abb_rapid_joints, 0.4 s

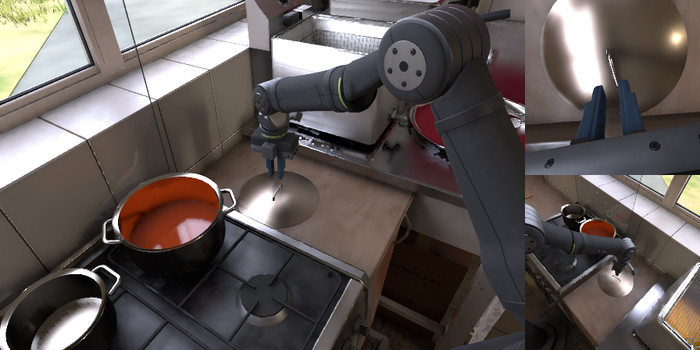R joints 66 51 64 0 65 60, 284 -601 64, 0 0 -100, -81 59 0, 17. Camera 419 106 659, -11 -76 -64, -98 19 -6
MoveAbsJ [66.3,50.7,64.1,0.0,65.2,59.6], vmax, fine, tool0;
g_MoveTo 17.2;

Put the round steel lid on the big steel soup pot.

MoveAbsJ [66.4,52.6,65.4,0.0,62.0,57.2], vmax, fine, tool0;
g_MoveTo 32.2;
